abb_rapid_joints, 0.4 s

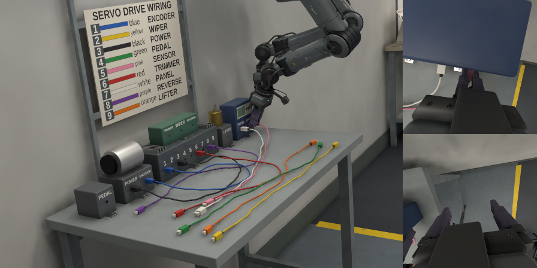R joints -39 4 -6 121 11 -76 14, 219 -237 907, 9 -2 -100, -29 -96 -1, 94. L joints -35 -5 -39 101 39 -42 -26, 219 -2 872, 38 -12 -92, -31 -95 0, 13. Torso joints 638. Base. Camera -197 2014 1411, 29 -92 -27, -96 -27 -11
T_ROB_R: MoveAbsJ [-39.0,4.0,-6.3,120.8,11.0,-76.3,13.8], vmax, fine, tool0;
T_ROB_R: g_MoveTo 94.0;
T_ROB_L: MoveAbsJ [-34.7,-4.7,-39.3,101.3,39.0,-41.8,-26.4], vmax, fine, tool0;
T_ROB_L: g_MoveTo 12.8;
Set_torso [638.0];
Set_base [0.0,0.0,0.0];

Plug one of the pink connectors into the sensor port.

T_ROB_R: MoveAbsJ [-38.6,3.9,-6.0,120.8,10.8,-76.5,13.6], vmax, fine, tool0;
T_ROB_L: MoveAbsJ [-33.6,-5.0,-38.7,100.3,36.5,-40.1,-24.6], vmax, fine, tool0;
T_ROB_L: g_MoveTo 0.0;
Set_base [0.1,-0.1,0.0];
